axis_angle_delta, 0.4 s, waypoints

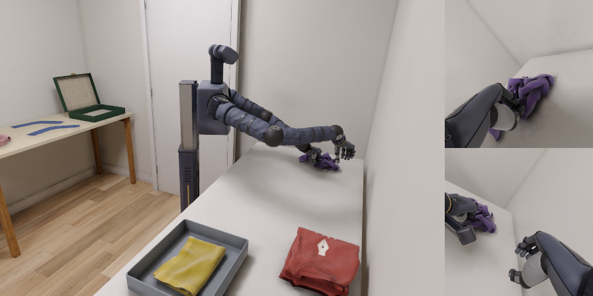R 706 -245 163, 13 12 -98, 74 65 18, 34, tips 15 23 124, 21 71 125, 4 72 125, -12 72 122, -28 74 110. L 657 -21 39, 22 20 -96, -72 -63 -29, 0, tips 16 -50 120, 21 -55 125, 4 -53 124, -13 -50 122, -28 -52 109. Base. Camera 109 -1624 742, -1 93 -36, 100 2 2

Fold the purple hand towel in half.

right position: 0.0 0.0 0.0; gripper: 3.4; thumb: 0.0 0.0 0.0; index: 0.0 0.0 0.0; middle: 0.0 0.0 0.0; ring: 0.0 0.0 0.0
left position: -1.6 -0.2 1.1; rotation: -0.59 0.73 -0.35 2.1; thumb: 0.2 -1.7 -1.0; index: -0.2 1.6 -0.7; middle: 0.0 0.5 -0.3; ring: 0.0 0.0 0.0; little: 0.0 -0.1 0.0
base: 0.0 0.0 0.0
